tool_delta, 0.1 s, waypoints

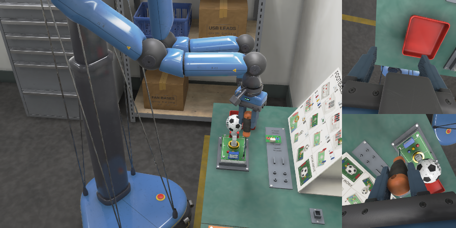R 238 832 1061, 0 100 0, -82 0 57, 33. L 269 931 1393, 0 100 0, -14 0 -99, 82. Base. Camera 1045, -2 60 80, 100 3 0

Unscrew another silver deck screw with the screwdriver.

R501500500500500584467 L500500500500500500500 B500500500
